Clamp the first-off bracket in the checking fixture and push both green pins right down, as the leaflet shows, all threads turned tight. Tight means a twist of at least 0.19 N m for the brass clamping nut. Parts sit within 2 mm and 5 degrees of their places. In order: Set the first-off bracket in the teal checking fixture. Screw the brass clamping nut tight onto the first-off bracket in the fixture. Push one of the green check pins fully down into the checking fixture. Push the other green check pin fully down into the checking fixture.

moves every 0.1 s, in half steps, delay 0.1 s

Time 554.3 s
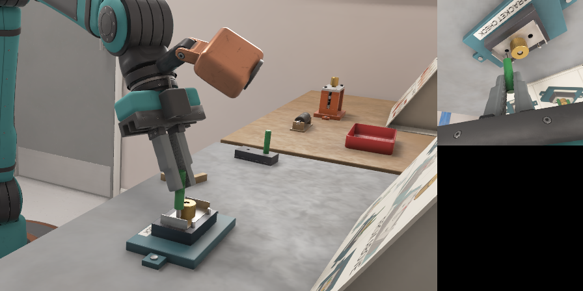C515 R490558401535586464572499569012

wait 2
R499498502
R499502502
R499506502
R499510504
R499512504
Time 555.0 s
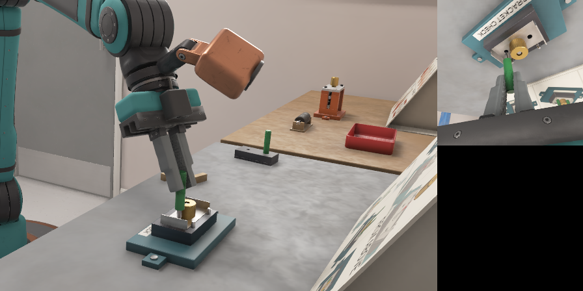C515 R491559401535586464572499569012

R499512504
R498512501
R498514501
R498512501
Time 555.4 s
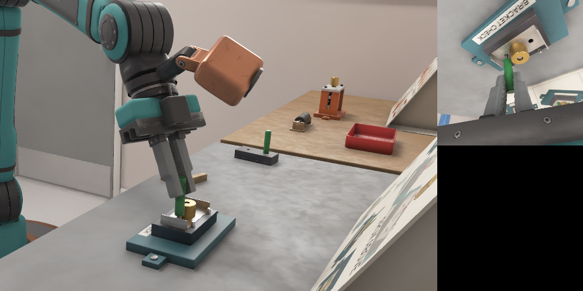C515 R491561401535586464572499569012

R499512502
R499508502
hold
hold
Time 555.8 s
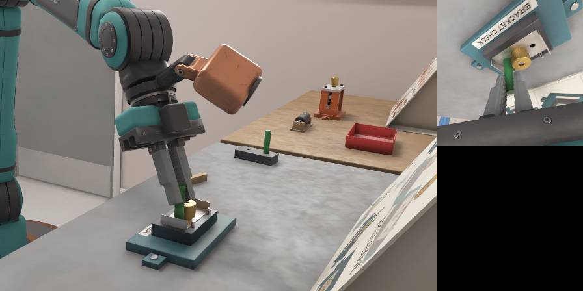C515 R490563401535586464572499569012

R499498502
hold
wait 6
R499496502500500500517
hold
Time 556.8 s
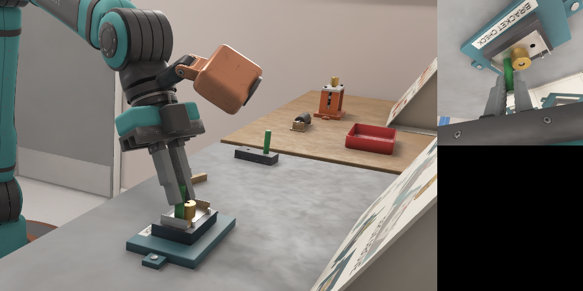C515 R490563401535586464572499569012

hold
hold
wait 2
R499486502
R499474504
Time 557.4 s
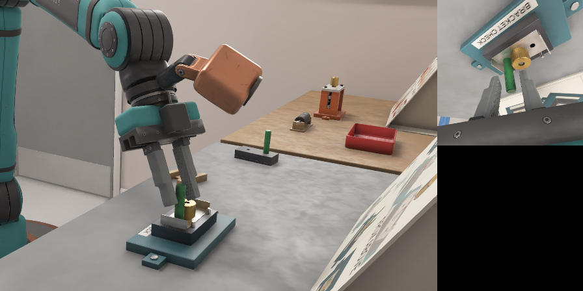C515 R491563401535586464572499569029

R498454514500498500500
R499442533500494500500
R507442566500488500500
R514450599500484500500
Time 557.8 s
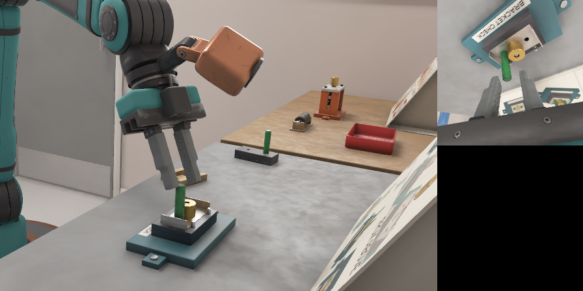C515 R491557403536586465571499570029

R529468626500480500500
R540482642498480499500
R547494646500478500500
R550498649500478500500
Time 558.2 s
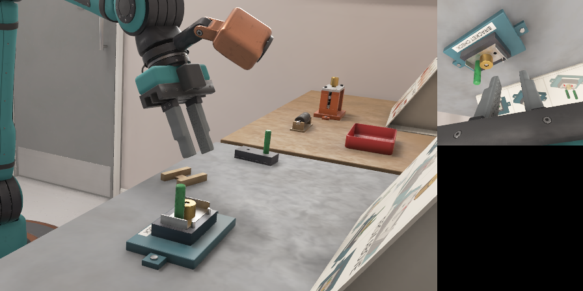C515 R495552423539586468563500577029

R551500647501478498500
R552502649501478498500
R553502647501478498500
R552502649502478501500
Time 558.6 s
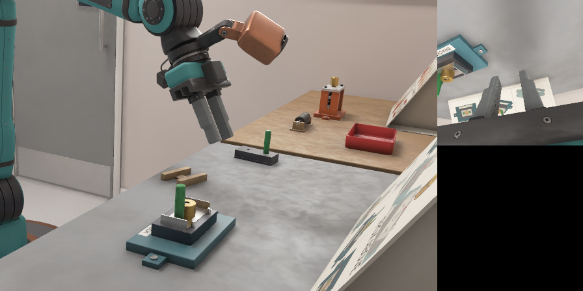C515 R504552446543586472554500584029

R553502647502478501500
R552502649502478501500
R552504649502478499500
R555504648501478498500
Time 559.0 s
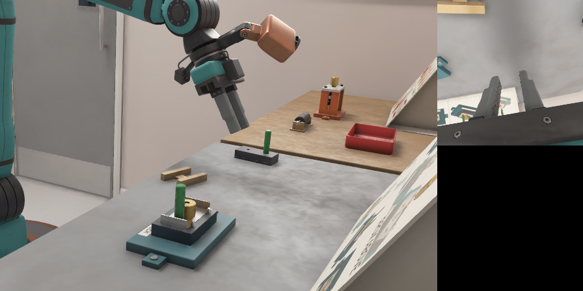C515 R513553470546586478543500590029

R555506648501478498500
R554508643501478498500
R551512632502480501500
R545514614502482501500
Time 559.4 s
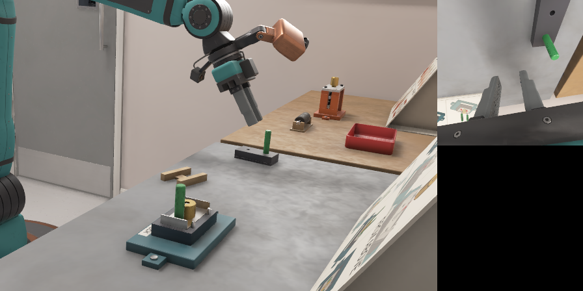C515 R522554493549586483532500595029

R534512586502486501500
R523510558
R512506532
hold
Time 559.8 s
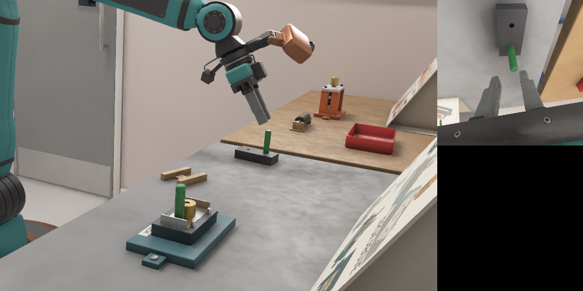C515 R527556507549586487525500597029

R501498504501498498500
hold
hold
hold
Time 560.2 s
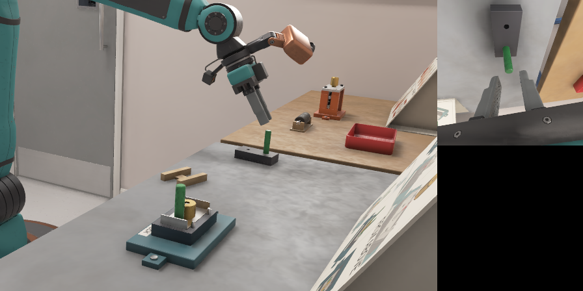C515 R528557508550586488524500597029

R500506500
R502514499
R507528498
R511538497
R511540497
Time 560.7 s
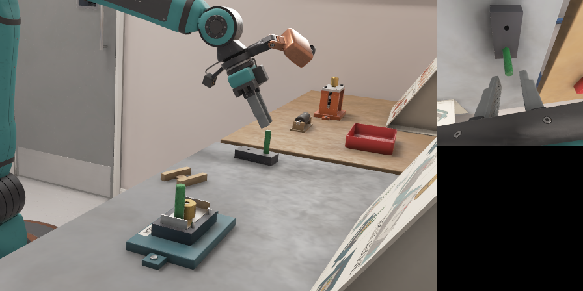C515 R529559508550586488524500597029

R509538496
R507528498
R503518497
R501508498
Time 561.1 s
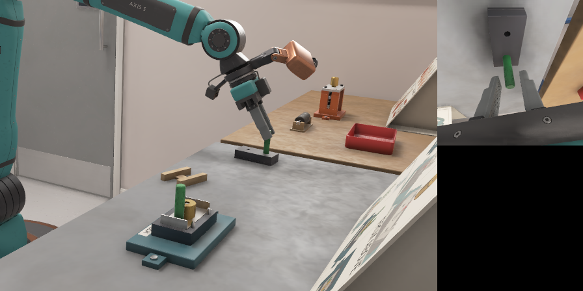C515 R531565507550586488524500597029

hold
hold
R498498499500500500471
hold
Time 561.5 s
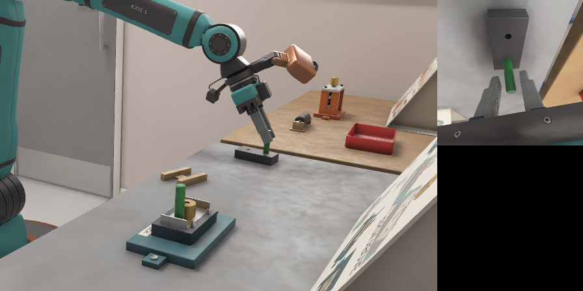C515 R531567507550586488524500597029

hold
hold
R498496501
R498490501
R498482501
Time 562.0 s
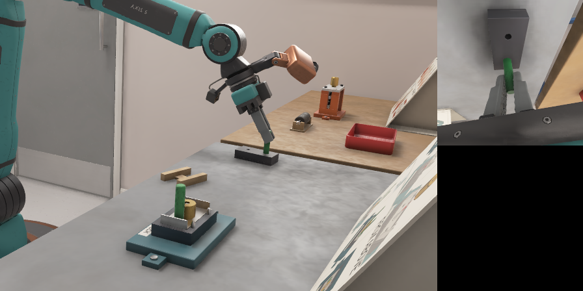C515 R531567507550586488524500597012

R498468499
R498460499
R498460499
R498468499
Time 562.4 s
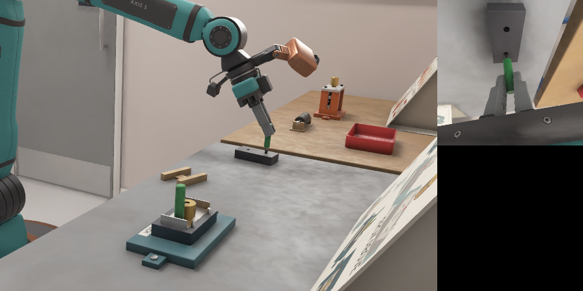C515 R531562507550586488524500597012

R498478499
hold
hold
hold
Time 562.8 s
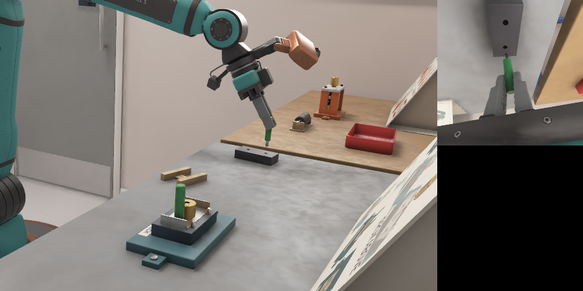C515 R531559507550586488524500597012

hold
hold
hold
R496498499
hold
R497498497
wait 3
R492494490500502500500
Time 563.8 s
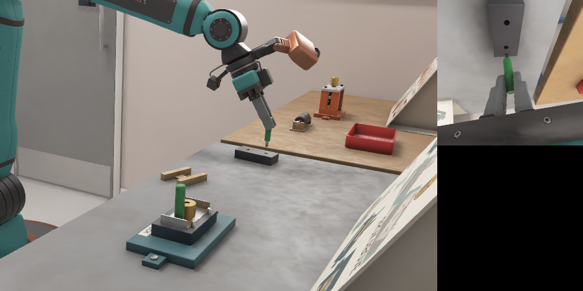C515 R531559507550586488524500597012

R488490476500504500500
R477484448500508500500
R468480421500514500500
R457480393500518500500
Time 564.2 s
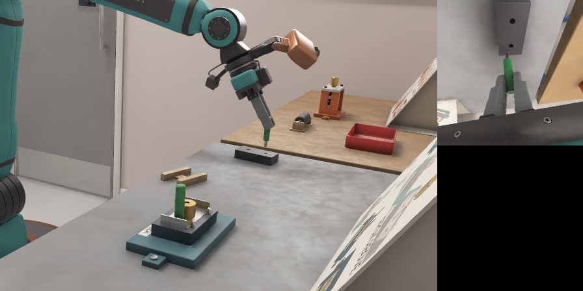C515 R530559503549586487526500597012

R451480377500520500500
R447482367498522499500
R446482365498522499500
R447484363498524499500
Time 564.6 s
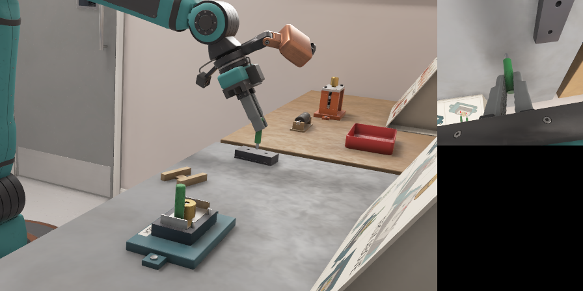C515 R523556485548586482536499593012

R445484362498524499500
R447484363498524499500
R447484363498522499500
R447486363498522501500
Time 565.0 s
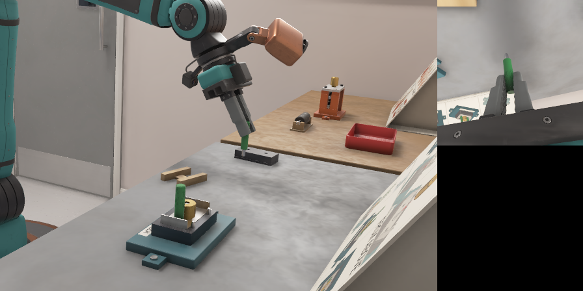C515 R514554463546586476548499588012

R447486363498522501500
R447486363498524501500
R447488363498524499500
R447494363498524499500
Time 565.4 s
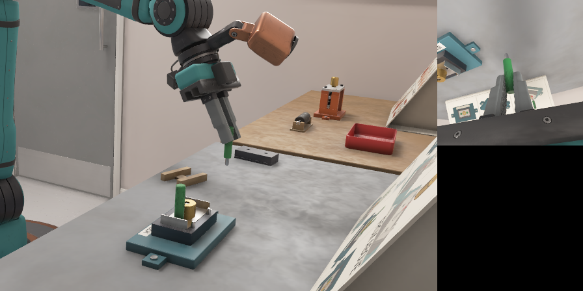C515 R506552441542586471558499582012

R449504368498522499500
R455518384498520501500
R464532405499518502500
R474536435
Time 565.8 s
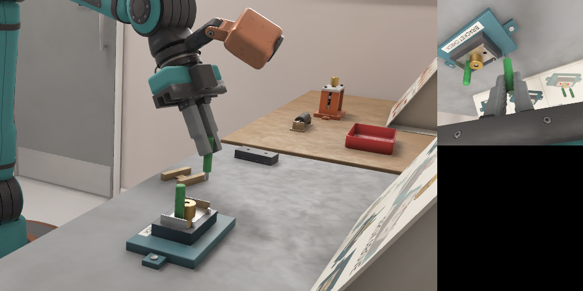C515 R498552420539586466568499574012

R484528460500508500500
R491516481
hold
hold
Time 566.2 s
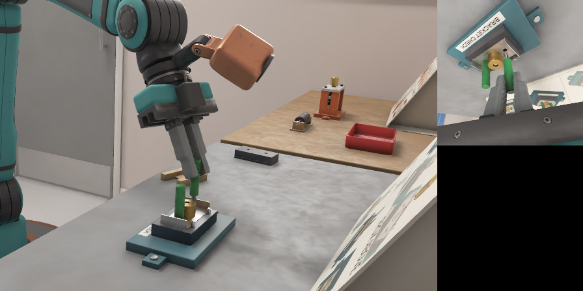C515 R495558411536586464572499570012

hold
R499498502
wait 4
R501496504
hold
hold
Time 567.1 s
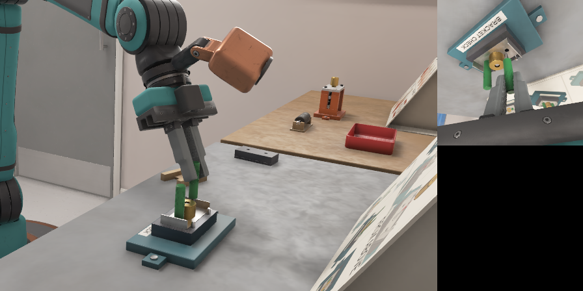C515 R495558411536586464572499570012

hold
hold
R499500502
R499504504
R497508503
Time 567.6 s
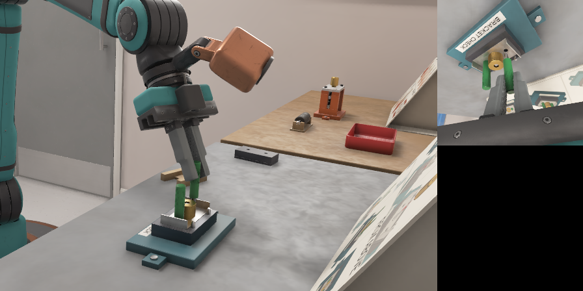C515 R495558411536586464572499570012

R497510503
R498510501
R499512502
R499512502
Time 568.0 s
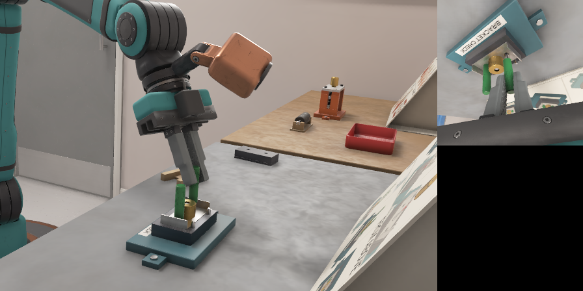C515 R495560411536586464572499570012

R499512502
R499512502
R499512502
R499510502
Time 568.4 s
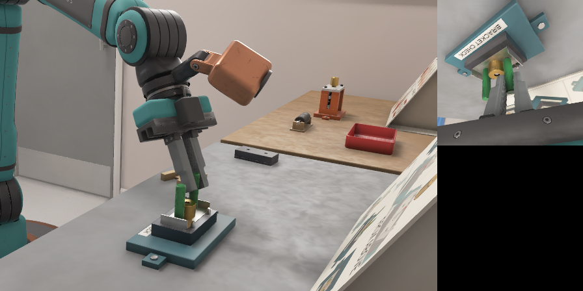C515 R495563411536586464572499570012

hold
hold
R499498502
hold
hold
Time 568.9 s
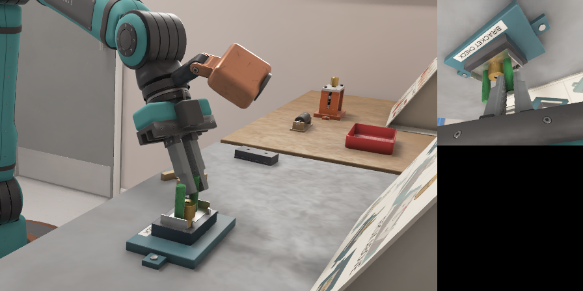C515 R495563411536586463572499570012

hold
R499498502500500500517
hold
hold
hold
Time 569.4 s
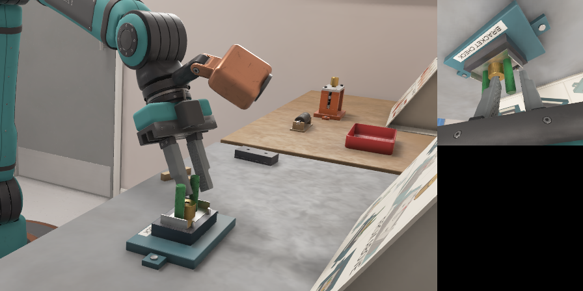C515 R495564411536586464572499570029

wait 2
R498486501
R497472503
R492448506
R488430513
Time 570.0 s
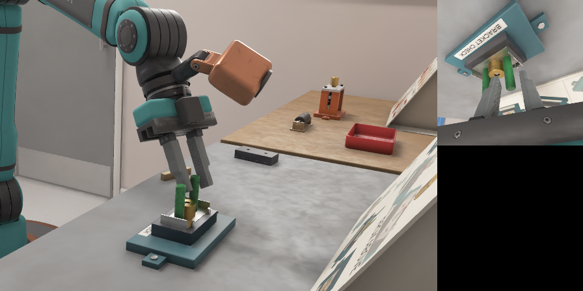C515 R495562411536586464572499570029

R471416529
R456414546500502500531
R445416557
R444422559
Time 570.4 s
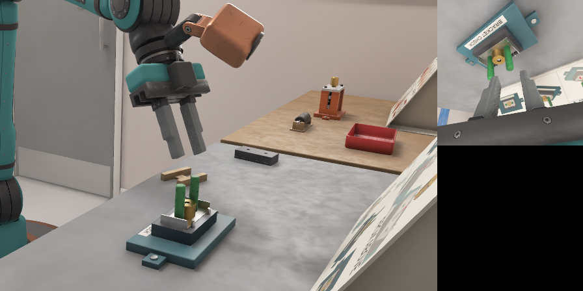C515 R490549416536586463572499569041

R454440547
R468458535
R482476520
hold
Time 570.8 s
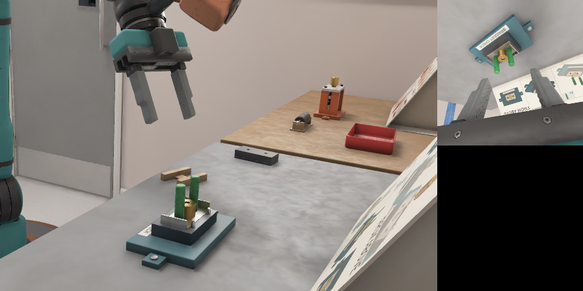C515 R483540423536586463572499569060

hold
hold
hold
hold
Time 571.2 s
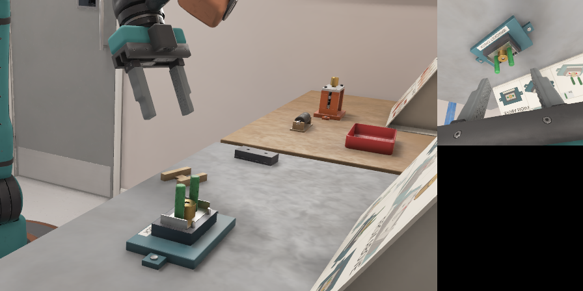C515 R483539424536586463572499569060

hold
hold
hold
hold
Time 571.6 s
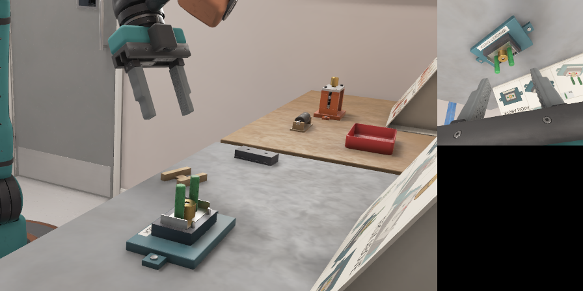C515 R483539424536586463572499569060

hold
